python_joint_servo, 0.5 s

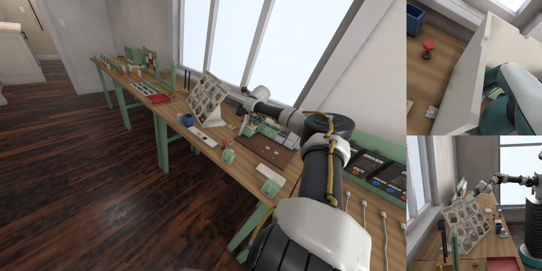R joints -7 101 71 65 -66 95, 396 -802 120, 14 -6 -99, -15 -99 4, 26, tips 14 26 124, 24 67 125, 6 68 125, -10 39 64, -22 40 58. Torso joints 199. Base. Head -45 30. Camera 145 -71 503, 51 -61 -61, -70 -71 13
arm.servo_j([-0.126, 1.763, 1.232, 1.137, -1.158, 1.661])
arm.gripper.move(0.026)
arm.move_thumb(0.014, 0.026, 0.124)
arm.move_index(0.024, 0.067, 0.125)
arm.move_middle(0.006, 0.068, 0.125)
arm.move_ring(-0.010, 0.039, 0.064)
arm.move_little(-0.022, 0.040, 0.058)
torso.move(0.199)
base.move(0.000, 0.000, 0.000)
head.move(-0.787, 0.523)

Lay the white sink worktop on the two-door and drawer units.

arm.servo_j([0.001, 1.722, 1.257, 1.075, -1.254, 1.613])
arm.gripper.move(0.027)
arm.move_ring(-0.010, 0.040, 0.065)
arm.move_little(-0.022, 0.039, 0.059)
